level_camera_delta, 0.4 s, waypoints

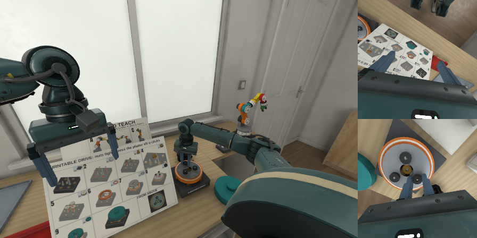R 34 481 532, 0 100 0, -96 0 27, 24. L -210 218 234, 0 100 0, -74 0 -68, 110. Base. Camera 574, 0 40 91, 100 0 0

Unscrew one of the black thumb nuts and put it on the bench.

R500500500500393500494 L500500500 B500500500
